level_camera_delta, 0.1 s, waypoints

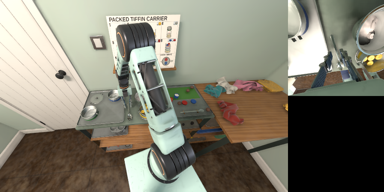R -133 637 473, 3 99 -14, 98 0 21, 33. Base. Head -20 48. Camera 688, 0 74 67, 100 0 0

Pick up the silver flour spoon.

R501500500501500500500 B500500500 E502499
